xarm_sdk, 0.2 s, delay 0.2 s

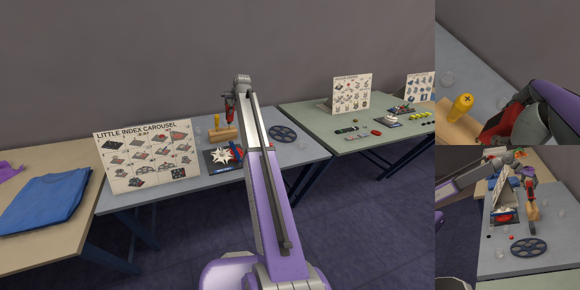R 826 37 209, 0 0 -100, 98 20 0, 36, tips 16 18 122, 20 69 123, 4 69 123, -12 69 119, -28 64 108. Base. Camera 41 165 644, 74 -6 -67, -8 -100 0
arm.set_servo_cartesian([826.2, 36.8, 208.8, -179.8, 0.1, 101.8])
arm.set_gripper_position(327)
arm.move_thumb(16.0, 17.8, 122.2)
arm.move_index(20.3, 68.7, 123.3)
arm.move_middle(3.6, 68.7, 122.9)
arm.move_ring(-12.4, 68.6, 119.1)
arm.move_little(-27.9, 63.6, 107.6)
base.move(0.0, 0.0, 0.0)

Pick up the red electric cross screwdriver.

arm.set_servo_cartesian([821.4, 36.6, 270.4, -179.9, 0.1, 101.3])
arm.set_gripper_position(194)
arm.move_thumb(17.9, 55.5, 108.0)
arm.move_index(20.0, 43.7, 116.2)
arm.move_middle(4.2, 56.3, 118.6)
arm.move_ring(-12.5, 65.7, 118.4)
